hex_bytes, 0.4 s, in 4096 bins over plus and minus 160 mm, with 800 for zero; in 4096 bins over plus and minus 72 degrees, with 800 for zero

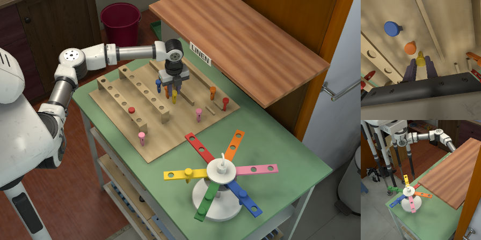R -15 1333 1240, 0 100 0, 93 0 38, 23. Camera 1411, 1 77 63, 100 -1 0

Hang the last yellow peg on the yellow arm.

59A765661763825847FF8
